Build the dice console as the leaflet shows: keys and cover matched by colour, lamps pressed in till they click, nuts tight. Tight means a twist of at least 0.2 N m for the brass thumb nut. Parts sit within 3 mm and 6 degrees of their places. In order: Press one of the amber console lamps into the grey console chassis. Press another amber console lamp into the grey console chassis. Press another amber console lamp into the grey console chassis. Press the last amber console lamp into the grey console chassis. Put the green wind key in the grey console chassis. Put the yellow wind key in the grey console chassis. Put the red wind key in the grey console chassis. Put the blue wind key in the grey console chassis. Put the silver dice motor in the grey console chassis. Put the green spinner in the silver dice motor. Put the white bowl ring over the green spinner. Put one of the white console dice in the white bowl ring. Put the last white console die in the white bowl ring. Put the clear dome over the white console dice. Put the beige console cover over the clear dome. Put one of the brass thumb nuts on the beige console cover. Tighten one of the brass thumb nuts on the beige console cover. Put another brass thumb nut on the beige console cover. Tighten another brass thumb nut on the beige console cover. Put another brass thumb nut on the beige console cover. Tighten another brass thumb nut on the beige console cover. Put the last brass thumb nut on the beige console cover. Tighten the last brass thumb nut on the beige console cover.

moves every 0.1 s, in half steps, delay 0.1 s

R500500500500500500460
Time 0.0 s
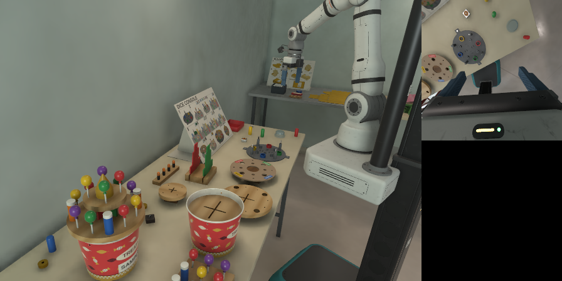C523 R603576616500600501574499568110e637477539

R492500498500500500460
R479500495500502500460
R454500488500504500460
R427500478500506500460
R402502470500508500460
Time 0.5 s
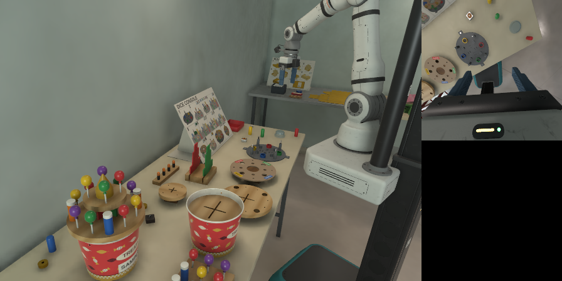C523 R596576614500600501575499566079e636478539

R385502464500510500460
R378502458500510500460
R379502454500510502468
R380504451500512502500
R380506449500512502500
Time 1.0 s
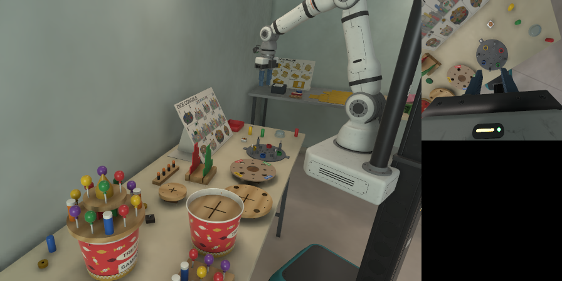C523 R566577603501600501581499559034e625480541

R381508447500512502500
R383510445498512502500
R384510443498512500500
R384512441500512500500
R385516437500512502500
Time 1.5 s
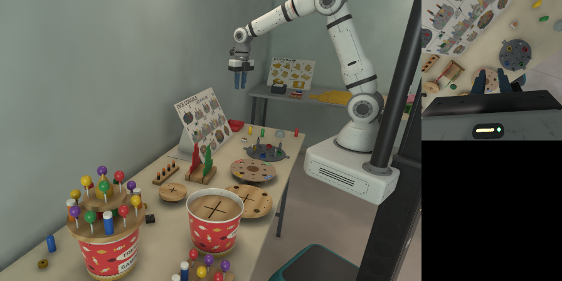C523 R535579589501600500587499550024e609486542

R389518436500512502500
R392522435500512502500
R392528433500512502500
R394532431500512502500
R399536430500512502500
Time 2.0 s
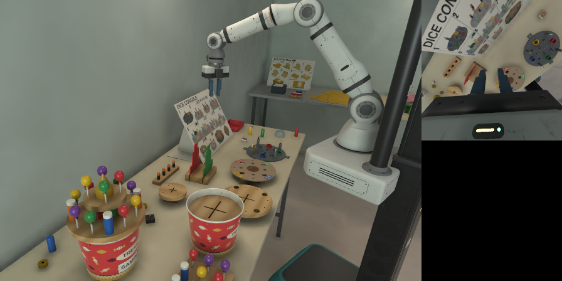C523 R506585572501600500592499540024e590496539

R404544427500512502500
R408554426500512502500
R414564427500512500500
R421574431500512500500
R431588435500510502500
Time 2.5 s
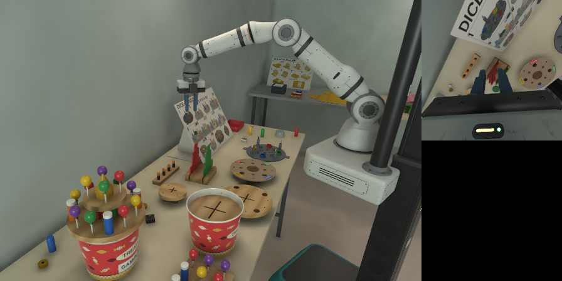C523 R481599553501600500596499529024e570514533

R441600442500508502500
R453610453500508502500
R466618462500506502500
R479612473500504502500
R489598485
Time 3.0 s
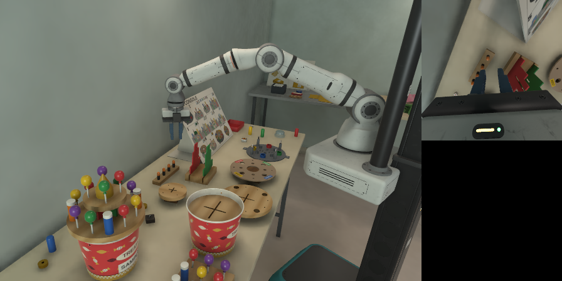C523 R468627539500600500597499523024e556536528

R495578495
R497560497
R498536498
R500514500
hold
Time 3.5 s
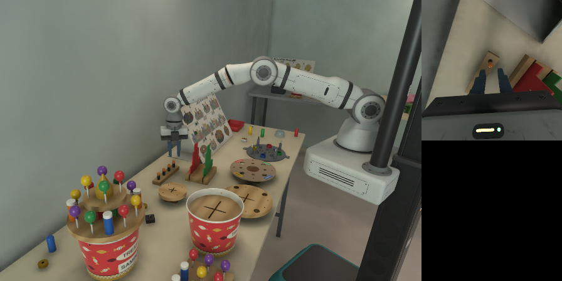C523 R467643538500600500597500522024e552548527

hold
R500502500
R497508503
R494518507
R494532507
R497544505
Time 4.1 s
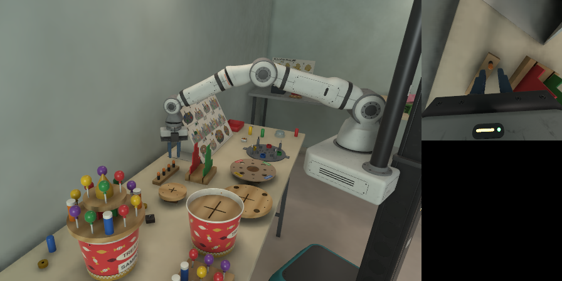C523 R466645539500600500597500522024e551550527

R499540504500502500500
R500526502
R500512500
hold
hold
